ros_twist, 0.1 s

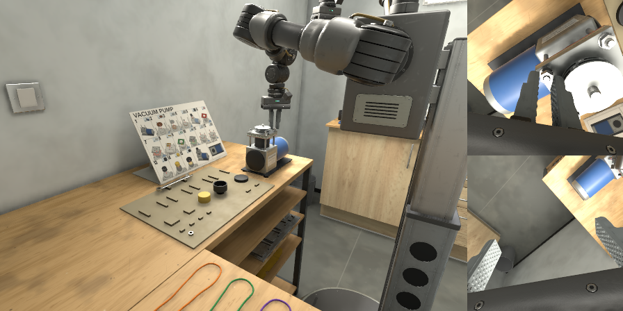R 338 -302 532, 0 0 -100, 53 85 1, 110. L 441 -86 195, 0 0 -100, 73 68 0, 15. Base. Camera -8 886 444, 53 -78 -34, -83 -56 0

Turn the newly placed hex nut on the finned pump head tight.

right_twist: {linear: {x: 0.000, y: 0.000, z: 0.000}, angular: {x: 0.00, y: 0.00, z: 0.00}}
right_gripper: {position: 0.110}
left_twist: {linear: {x: -0.008, y: -0.006, z: 0.002}, angular: {x: 0.00, y: 0.00, z: -1.67}}
left_gripper: {position: 0.015}
cmd_vel: {linear: {x: 0.000, y: 0.000}, angular: {z: 0.00}}
